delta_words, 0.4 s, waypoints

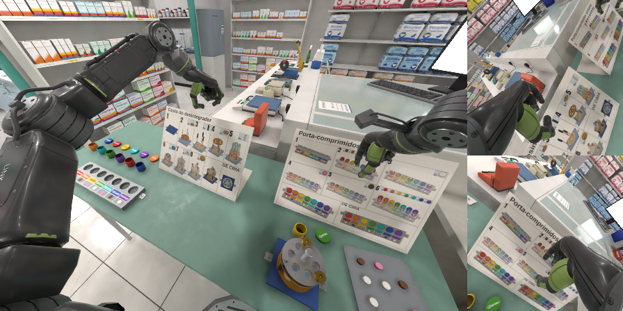R 347 302 303, 0 100 0, 36 0 93, 22, tips 15 21 124, 15 73 126, 6 43 74, -10 40 66, -22 40 60. L -88 231 522, 0 100 0, -87 0 -49, 16, tips 17 -25 107, 17 -69 108, 7 -44 74, -10 -41 66, -21 -39 60. Base. Camera 552, 0 65 76, 100 0 0

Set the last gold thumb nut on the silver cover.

R right 139 up 62 away 6 ccw 10 close 1t500499500i500500500m499500500r500500500l501500500 L right 0 open 1t499500500i500501500m500500499r500500500l500500500 B500500500
